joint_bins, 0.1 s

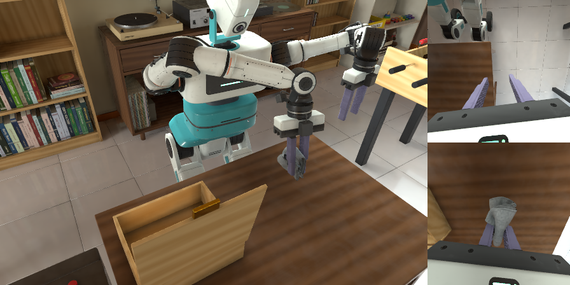R joints 125 0 -114 82 -65 73 -100, 494 36 107, 25 -3 -97, 13 99 0, 22. L joints 130 72 -105 115 -69 105 -123, 360 342 144, 0 0 -100, -22 98 0, 60. Torso joints 221. Base. Camera 996 -451 718, -72 32 -62, 40 92 0

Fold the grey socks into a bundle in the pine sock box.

129 132 128 131 128 129 126 26 128 128 128 128 128 128 128 119 128 128 128 128
